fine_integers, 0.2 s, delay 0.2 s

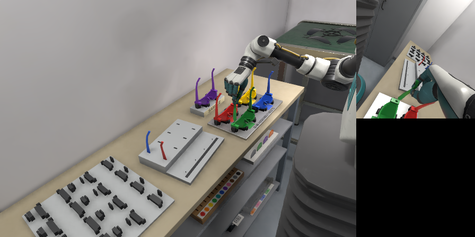R 418 -264 158, 4 26 -97, 27 93 26, 0, tips 15 39 124, 16 53 125, 6 45 63, -10 42 56, -22 41 51. Base. Camera 130 593 697, 46 -68 -56, -86 -51 -9
41840,-26386,15833,4374,30814,4135,0,1477,3883,12391,1635,5331,12547,615,4510,6315,-1046,4205,5631,-2183,4128,5119,0,0,0

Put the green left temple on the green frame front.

41866,-26442,14431,4469,30794,4319,0,1583,4606,12174,1719,4613,12299,613,4514,6309,-1068,4227,5618,-2102,4049,5157,-3,-2,0
